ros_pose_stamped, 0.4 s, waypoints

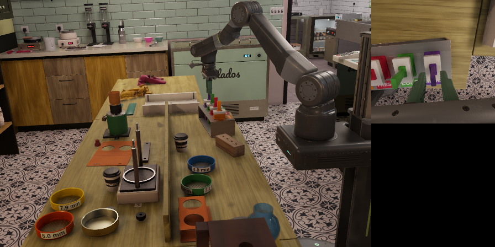R 396 -584 164, 0 -1 -100, 12 -99 0, 24. Base. Camera 589 1260 657, -3 -94 -34, -100 5 -4
pose: {position: {x: 0.3958, y: -0.5844, z: 0.1639}, orientation: {x: 0.998, y: 0.062, z: -0.001, w: 0.003}}
gripper: {position: 0.0241}
base: {forward: 0.0000, left: 0.0000, turn_left: 0.000}

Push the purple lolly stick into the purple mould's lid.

pose: {position: {x: 0.3953, y: -0.5844, z: 0.2290}, orientation: {x: 0.998, y: 0.062, z: -0.001, w: 0.003}}
base: {forward: 0.0001, left: 0.0000, turn_left: 0.000}
